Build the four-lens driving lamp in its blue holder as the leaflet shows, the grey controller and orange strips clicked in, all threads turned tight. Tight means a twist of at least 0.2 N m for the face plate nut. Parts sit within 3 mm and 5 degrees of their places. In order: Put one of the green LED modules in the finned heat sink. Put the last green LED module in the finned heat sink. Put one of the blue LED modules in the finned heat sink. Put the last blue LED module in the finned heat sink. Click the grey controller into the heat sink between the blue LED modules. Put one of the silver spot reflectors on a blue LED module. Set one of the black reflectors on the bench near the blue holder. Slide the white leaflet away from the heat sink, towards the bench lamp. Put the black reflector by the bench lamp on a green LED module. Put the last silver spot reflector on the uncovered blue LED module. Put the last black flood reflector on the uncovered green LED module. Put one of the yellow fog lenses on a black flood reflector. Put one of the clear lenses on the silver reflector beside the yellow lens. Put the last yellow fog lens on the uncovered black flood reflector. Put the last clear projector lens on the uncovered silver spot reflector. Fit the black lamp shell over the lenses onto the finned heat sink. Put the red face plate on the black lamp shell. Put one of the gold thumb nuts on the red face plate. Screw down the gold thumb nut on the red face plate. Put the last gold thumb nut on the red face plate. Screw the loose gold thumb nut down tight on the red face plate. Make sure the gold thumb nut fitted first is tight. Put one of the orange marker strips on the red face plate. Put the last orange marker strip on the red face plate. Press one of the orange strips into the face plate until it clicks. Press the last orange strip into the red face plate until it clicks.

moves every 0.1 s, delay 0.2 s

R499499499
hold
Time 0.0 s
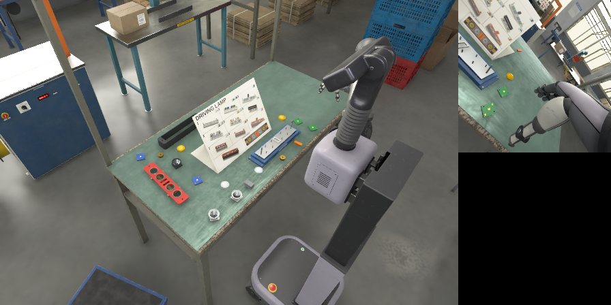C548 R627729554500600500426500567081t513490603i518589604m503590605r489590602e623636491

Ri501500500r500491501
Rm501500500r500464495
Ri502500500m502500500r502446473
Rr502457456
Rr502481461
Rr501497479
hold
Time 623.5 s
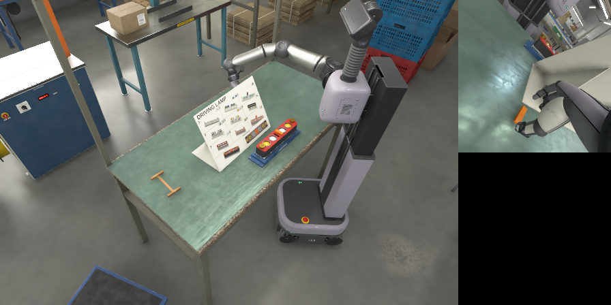C548 R519768593501600500553500415035t512507604i513572605m505537562r492534555e572698608

hold
hold
hold
hold
hold
hold
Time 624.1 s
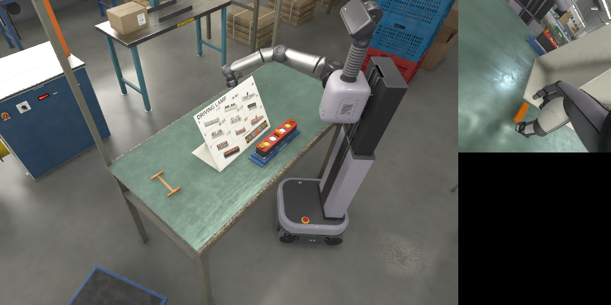C548 R517773590500600500553500415035t512507604i513572605m505537562r492534555e570701605

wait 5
R501503499t500503500i500496500
R500507499500499500500t500508500i500491500m500500499r500500499
R500511499t500503500i500496500m500499500r500500501
R500512499t500499500i500502500
R501512498m500500501r500500501
R501509499t500497500
R501506499
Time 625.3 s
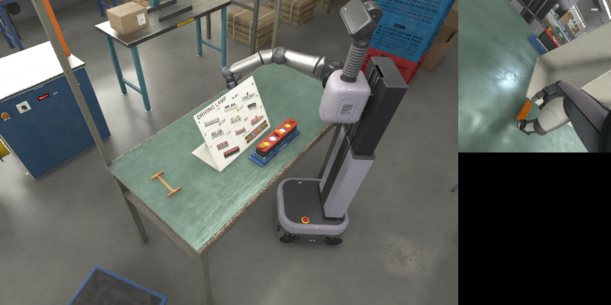C548 R517777590500600500554500416029t512511604i513567605m505536562r492534556e569704604

hold
hold
Rt500505500i500496500
Rt500506500i500495500
Ri500495500
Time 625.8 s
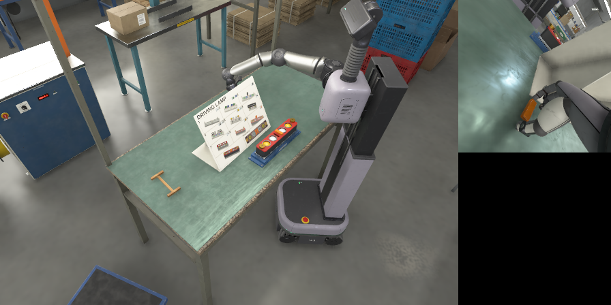C548 R517779590500600500554500416033t512508604i513570605m505537563r492534556e569706603

Rt500504500i500495500
Rt500504500i500495500
Rt501509499i501491499m500500499r500500499
Rt502519496i502482496m500500497r500500497
Rt502527492i503474492
Rt502526493m500500497
Rt502527492i503473491m500500497r500500498
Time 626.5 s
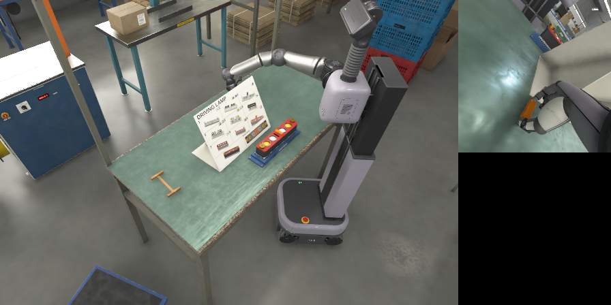C548 R517779590500600500554500416023t513514604i513564605m505537561r492534555e569706603

Rr500500498
Ri504473492m500500497r500500498
hold
Rm500500497r500500498
R501498499
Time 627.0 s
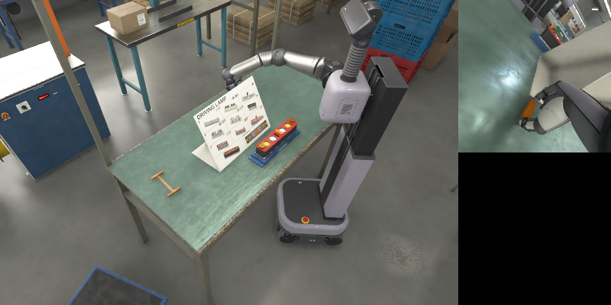C548 R517779590500600500554500416022t513515604i512564605m505537557r492534551e569706603

R501493499
R501487499m500501498r500501498
R502476500
R505467503
R514463512500499500500
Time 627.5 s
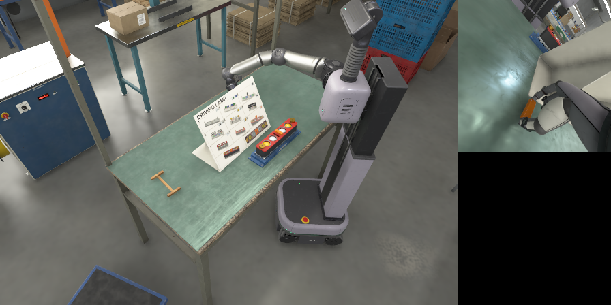C548 R517778590500600500554500416022t512516604i515564605m505537554r492534549e569704604

R525464522t504527492r500501499e527475531
R535469530500498500500
R540472533500498500500
R544474530500497500500
R548475522500497499500
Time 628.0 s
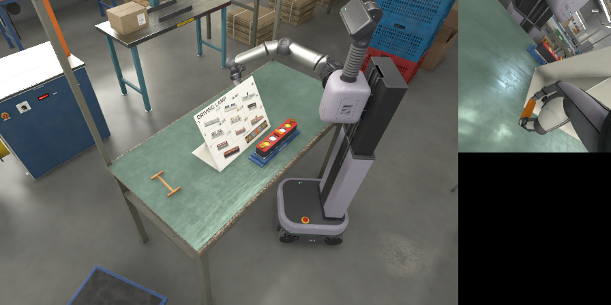C548 R524764597500600500555500417023t513516604i515564605m505538553r492535547e577694614

R551478507500496499500
R553483492500496499500
R551488476500496499500
R549492466500496499500
R546494460500496499500
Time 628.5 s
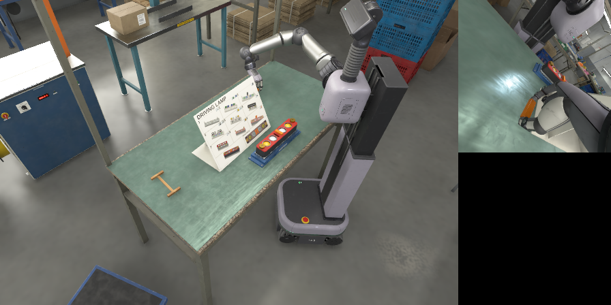C548 R544754604499600500559500419023t513516604i515564605m505538553r492536547e598688628

R545495459500497499500
R544495458500497499500
R544495458500497500500
R541495455499496500500
R536496452499496500500e503503501
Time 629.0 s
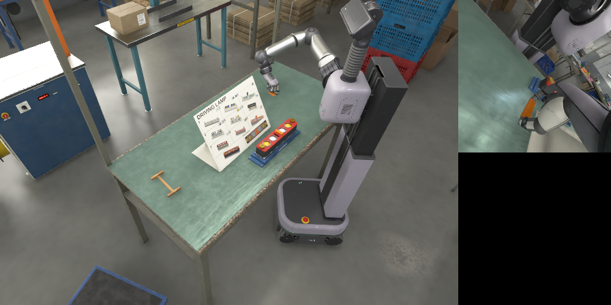C548 R565751589500600501563501422023t513516604i515564605m505538553r492536547e613692634

R526497447499496499500t504527492r500501500e484489495
R515498443500496499500
R503499441500496499500
R492500441499497499500
R485500441499497499500
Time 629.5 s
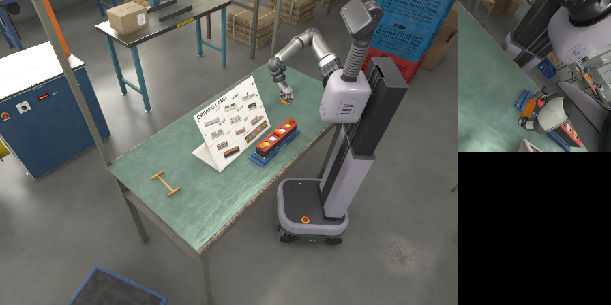C548 R578750568499600501568501426023t514515604i515564605m505538553r492536547e611690633

R480501441499497500500
R478501441499497500500
R478502441498497500500
R478501441498497500500
R479502442
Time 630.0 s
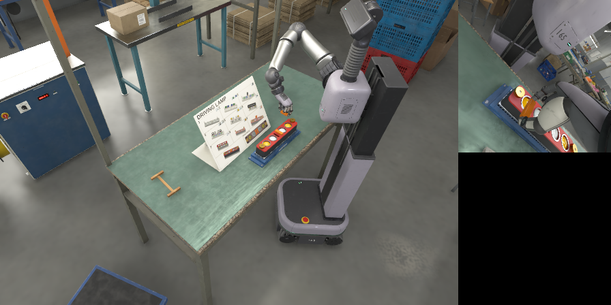C548 R573750544500600501572500430023t514515604i515564605m505538553r492536547e587678617

R481506447499498500500
R484511456499498500500
R490515471
R495515485
R499510495
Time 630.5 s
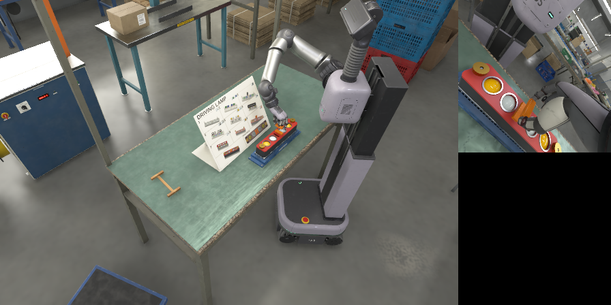C548 R564752521501600500574499433023t514515604i515564605m505538553r492536547e570678596

R500505499
R500501500500500501500
hold
hold
hold
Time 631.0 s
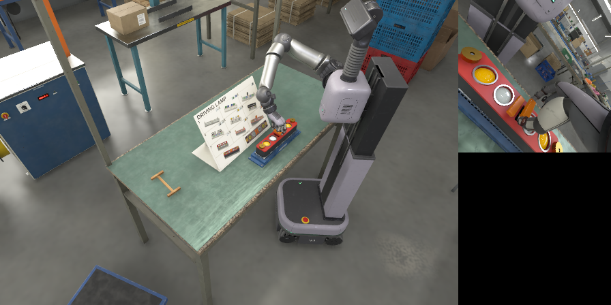C548 R563756518501600499575499433023t514515604i515564605m505538553r492536547e568680592

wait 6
R501500498
hold
R500500499
R500500499
hold
hold
hold
hold
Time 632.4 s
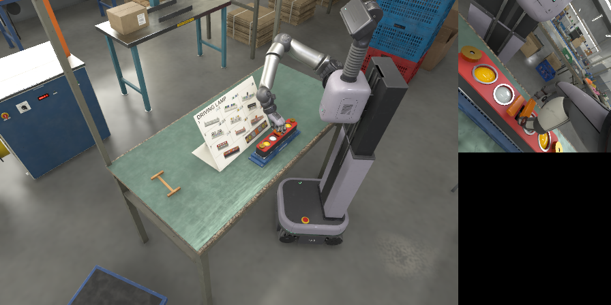C548 R563756517500600499575499433023t514515604i515564605m505538553r492536547e567680592

Rt504527492
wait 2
R500502500
R499504501500501499500
R499507501
R499507501500502499500
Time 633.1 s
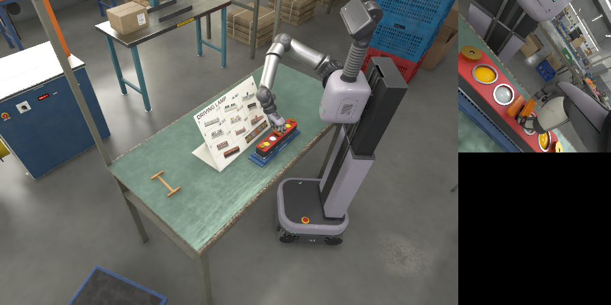C548 R563756517500600499575499433023t516515605i515563605m505538553r492536547e567680592

R500507500
R500506500
hold
hold
Rt501527492
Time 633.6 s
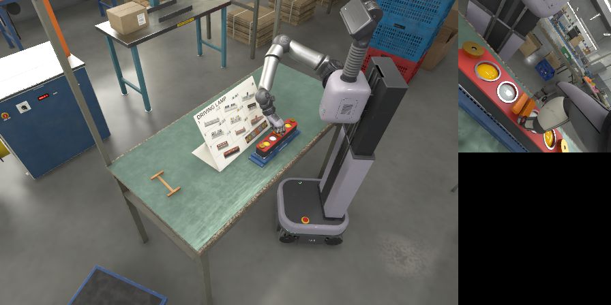C548 R562760518501600499573498432023t516515605i515563605m505538553r492536547e567682592

hold
hold
R500499499
R500497499
R500496499
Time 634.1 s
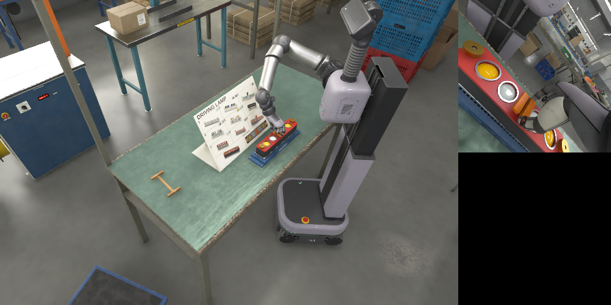C548 R562760518501600499573499432023t516515604i515564605m505538553r492536547e567682592

R501495499
hold
R501497499
hold
Rt500527492
